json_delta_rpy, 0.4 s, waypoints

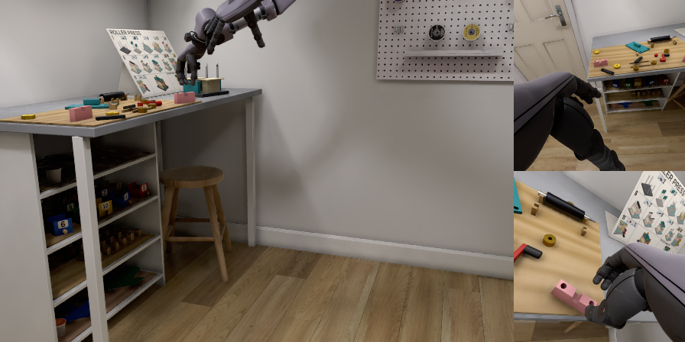R 266 -372 880, 0 0 -100, 60 -80 0, 34, tips 15 23 124, 23 71 125, 5 71 126, -11 40 66, -27 38 60. L 159 199 1003, -11 -40 -91, -98 21 3, 96, tips 15 12 123, 26 -105 124, 5 -106 125, -16 -106 122, -40 -102 103. Base. Camera 300 1420 998, -15 -96 -24, -99 15 -1

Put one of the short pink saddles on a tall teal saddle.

{"right": {"position": {"x": 0.1, "y": -1.4, "z": -27.5}, "thumb": {"thumb_x": 0.2, "thumb_y": 0.3, "thumb_z": -0.3}, "index": {"index_x": -0.1, "index_y": 0.1, "index_z": 0.0}, "middle": {"middle_x": 0.0, "middle_y": -0.4, "middle_z": -0.5}, "ring": {"ring_x": -0.1, "ring_y": 0.0, "ring_z": 0.1}, "little": {"little_x": 0.2, "little_y": 0.1, "little_z": 0.0}}, "left": {"position": {"x": 0.1, "y": 0.0, "z": 0.0}}, "base": {"forward": -0.1, "left": -0.1, "turn_left": 0.0}}
